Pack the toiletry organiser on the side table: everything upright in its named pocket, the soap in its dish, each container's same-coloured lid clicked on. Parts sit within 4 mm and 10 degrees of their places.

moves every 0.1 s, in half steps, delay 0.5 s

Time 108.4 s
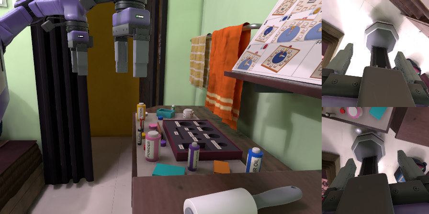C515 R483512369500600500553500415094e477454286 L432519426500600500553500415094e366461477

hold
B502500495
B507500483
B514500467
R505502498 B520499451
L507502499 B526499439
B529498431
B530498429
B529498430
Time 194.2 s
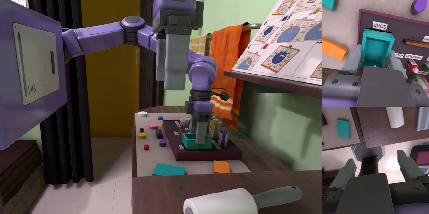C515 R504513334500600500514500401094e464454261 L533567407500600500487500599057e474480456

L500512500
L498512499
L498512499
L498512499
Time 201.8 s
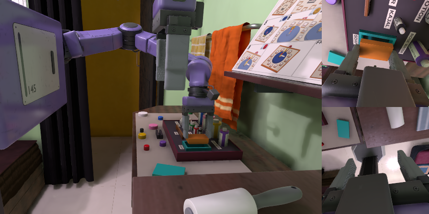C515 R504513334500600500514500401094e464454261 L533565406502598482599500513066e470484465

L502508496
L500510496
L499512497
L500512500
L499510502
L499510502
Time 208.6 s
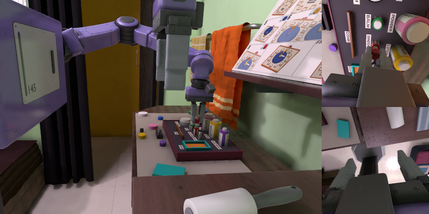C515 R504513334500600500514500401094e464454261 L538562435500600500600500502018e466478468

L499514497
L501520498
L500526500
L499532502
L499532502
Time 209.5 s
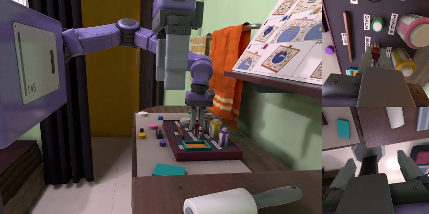C515 R504513334500600500514500401094e464454261 L538566435500600500600500503018e467480468

L499512502
L499502502
L500494500
L500492500
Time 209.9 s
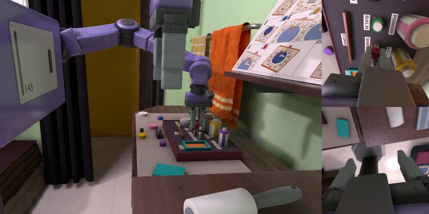C515 R503512334501600500514500401094e464454260 L538567435501600500600499503018e467481468

hold
hold
hold
hold
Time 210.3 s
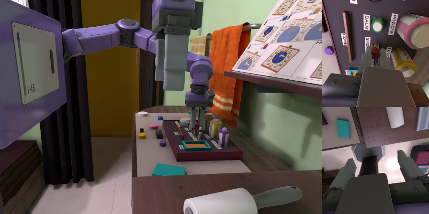C515 R504513334500600500514500401094e464454260 L538566435500600500600500502018e467481468

hold
hold
L500504500
L500506500500500500510
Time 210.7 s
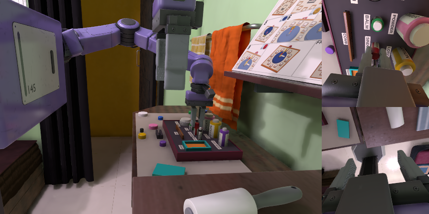C515 R504512334500600500514500401094e464454261 L538565435500600500600500502018e467480468

L500508500500500500508
L500504500
hold
L500496500
L500482500
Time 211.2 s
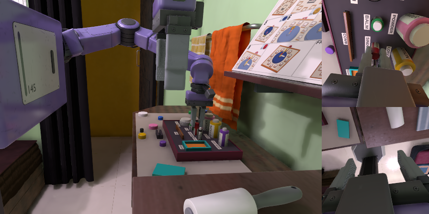C515 R504512334500600500514500401094e464454261 L538566435500600500600500502018e467480468

L497468503
L486460516
L473460536499498502503
L454468565
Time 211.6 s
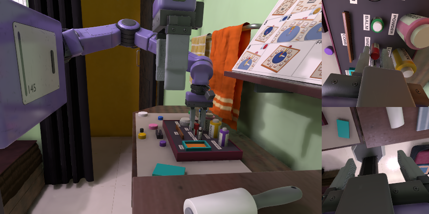C515 R504512334500600500514500401094e464454261 L538567435500600500600500502026e467481468

L437480588499500502514
L424494602
L420502607500500500513
L419508609
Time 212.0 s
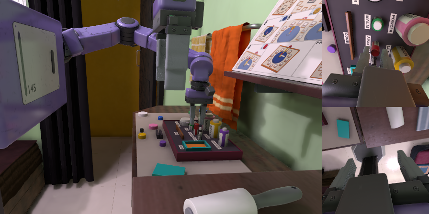C515 R504513334500600500514500401094e464454261 L537562435500600500600500502026e466478469

L419510609500500500509
L421512609
L421514609501500503500
L418516610
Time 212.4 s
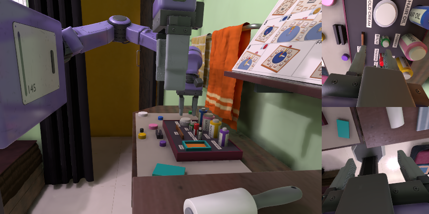C515 R504513334500600500514500401094e464454260 L528558448500600500600500503040e455476479

L418518610
L419520609
L419520609
L423524606
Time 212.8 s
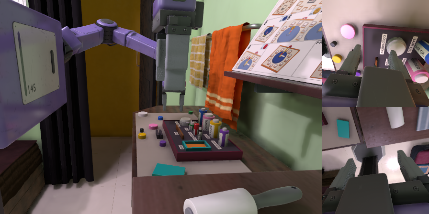C515 R504513334500600500514500401094e464454260 L516559465501600500600499503062e437479490

L423530604e409630499
L424538602e424616488
L427544597e437586483
L443544573
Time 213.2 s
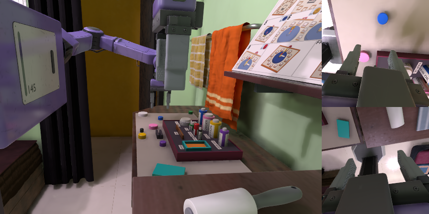C515 R504513334500600500514500401094e464454260 L501562486500600500600500503062e420487497

L464542547
L482530525
hold
hold
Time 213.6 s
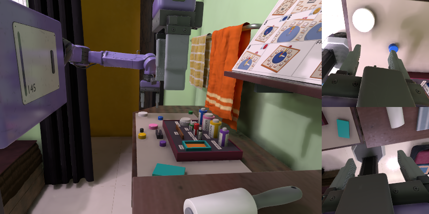C515 R504512334500600500514500401094e464454260 L489566501501600499600499502062e404508498

hold
hold
hold
L500508500
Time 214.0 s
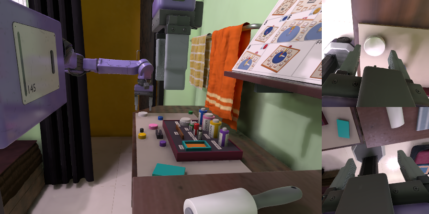C515 R504512334500600500514500401094e464454260 L480574513500600500600500503062e398515496

L500518500
L500526500499500497500
L499528502
L499526502
L500520500
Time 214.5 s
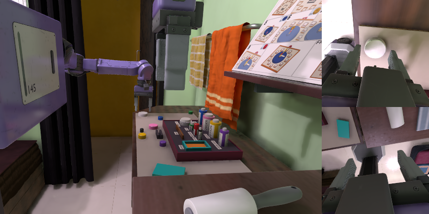C515 R504512334500600500514500401094e464454261 L480574513499600500600501503062e398515496

hold
hold
hold
L498500499500500500460
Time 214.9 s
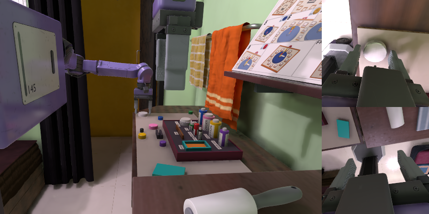C515 R504513334500600500514500401094e464454261 L480578513500600500600500503062e398516496

L498500499500500500460
L500500500500500500460
L500500500500500500490
L500498500500500500490
L503486497500500500490
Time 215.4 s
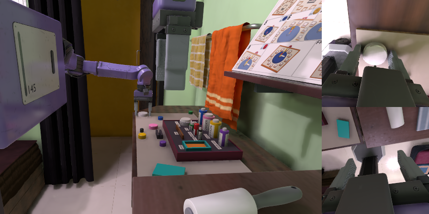C515 R504513334500600500514500401094e464454261 L480580513501600500600499503062e398516496

L508470492
L524454476
L543448458
L564448439
L578454427e578378517
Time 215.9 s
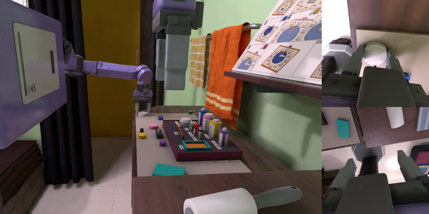C515 R504513334500600500514500401094e464454261 L480580513501600500600499503050e398516495

L585460422e599360504
L587464416500498500500e605372490
L590470411
L593474410
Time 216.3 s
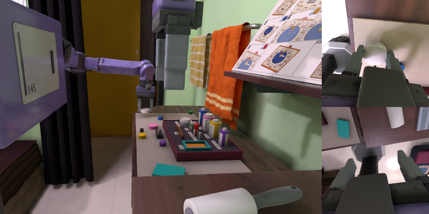C515 R504512334500600500514500401094e464454261 L485573509500600500600500503050e400513497

L593478410
L594480411
L593484410
L593488410
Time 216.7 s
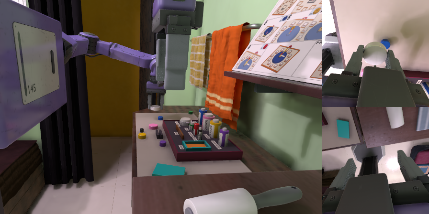C515 R504512334500600500514500401094e464454261 L499566496499600501600501503050e416491498

L586500415
L576510427
L553522449
L533528471
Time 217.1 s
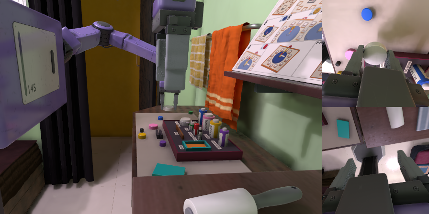C515 R504513334500600500514500401094e464454261 L514562481499600501600501504050e434480492

L515524487
hold
hold
hold
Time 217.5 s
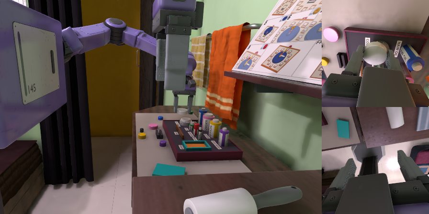C515 R504513334500600500514500401094e464454261 L527562469499600501600501504050e450478483

L500502500
L500506500
L500514500
L500518500
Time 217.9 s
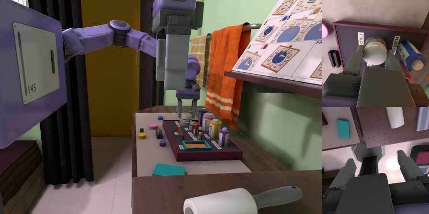C515 R504513334500600500514500401094e464454261 L531566465500600500600500504050e455480480

L500526500
L499530502
L499532502
L498540504
L498542505
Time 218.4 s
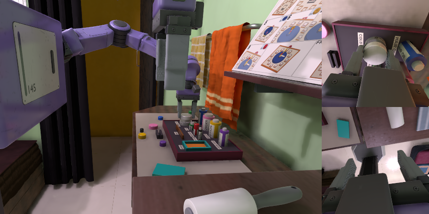C515 R504513334500600500514500401094e464454261 L531567465500600500600500504050e455480480

L498540505
L498526504
L499512502
L499502502
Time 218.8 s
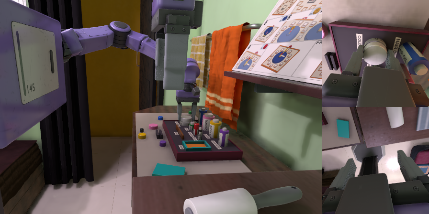C515 R504512334500600500514500401094e464454261 L531569464501600500600499504050e456482480

L500494500
L500492500
hold
hold
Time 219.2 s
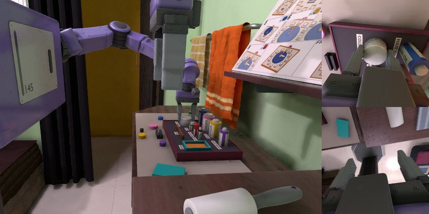C515 R503512334501600500514500401094e464454260 L531569465501600500600499504050e456482480

hold
hold
L500504500
L500506500500500500510
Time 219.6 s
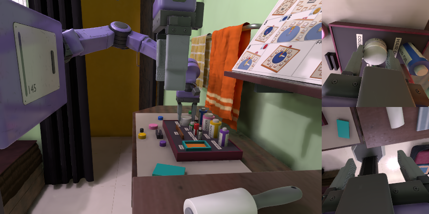C515 R504513334500600500514500401094e464454261 L531569465500600500600500504050e456482480

L500506500500500500508
hold
hold
L500498500
L498486499
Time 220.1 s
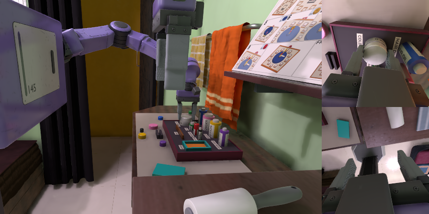C515 R504512334500600500514500401094e464454261 L531569465500600500600500504050e456481480

L497470501500502500500
L491458509500506500500
L482454521503512499494
L470464539504520500500
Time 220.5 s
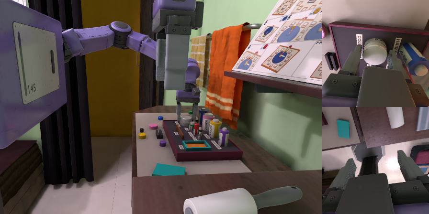C515 R504512334500600500514500401094e464454261 L531569465500600500600500504058e456482480

L455478557509528500488
L445494570511534500500
L438504575512538499497
L437510579512540499500
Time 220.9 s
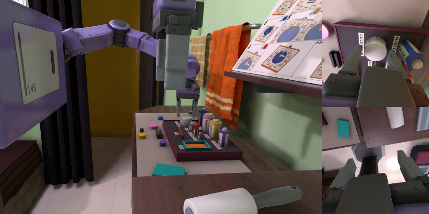C515 R504513334500600500514500401094e464454261 L531564465500600500600500502058e454480481

L437516579510542498500
L438522580510542498500
L440528576511542496500
L444538572511538496500
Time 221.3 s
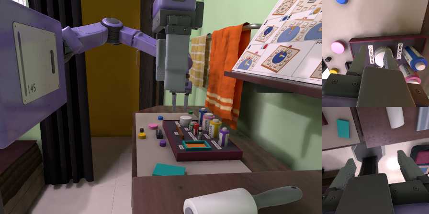C515 R504513334500600500514500401094e464454261 L523561475501600505599499485037e446477486

L451544561510534498500
L463548543507524499500
L480544526
L491530511
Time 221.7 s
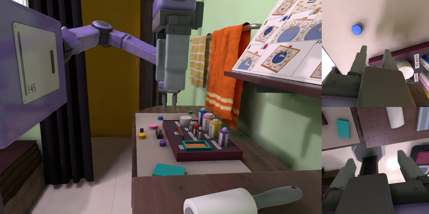C515 R504512334500600500514500401094e464454260 L512564489505599510592499461037e433480492

L497514503500502500500
hold
L500500500
hold
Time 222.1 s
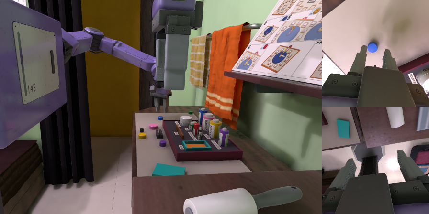C515 R504512334500600500514500401094e464454260 L504571498509599514583500445037e422486497

hold
L502508501
L502518501503498499500
L502526501
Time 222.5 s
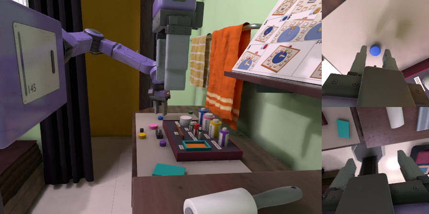C515 R504513334500600500514500401094e464454260 L504574499510599514582500443037e421488497

L502528501
L502524501
L500518500
hold
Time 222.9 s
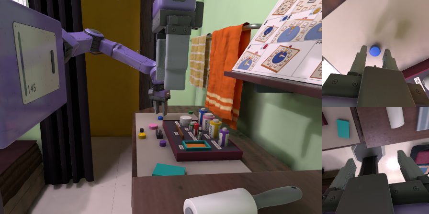C515 R504513334500600500514500401094e464454261 L504574499510599514582500443037e421488497

hold
hold
L500500500500500500463
hold
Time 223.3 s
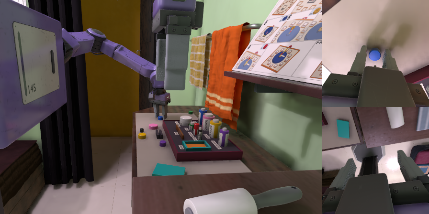C515 R504513334500600500514500401094e464454261 L504579500510598515583500444037e423488497

hold
hold
L501498498
L503484497
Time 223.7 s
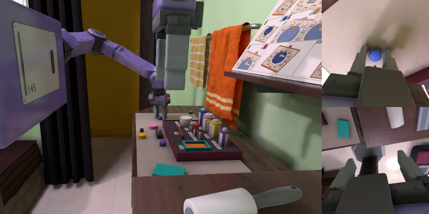C515 R504512334500600500514500401094e464454261 L504580499510598515583500444032e424488497

L509468495
L525446483
L546432470
L569426454
L583430445
L592436440
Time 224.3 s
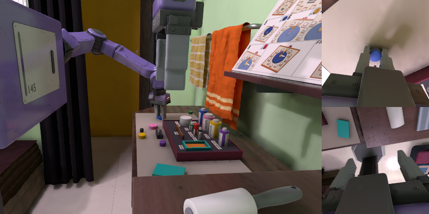C515 R504513334500600500514500401094e464454261 L505579499510598515583500444025e424488497

L596442437
L596446436
L597448434
L600452433
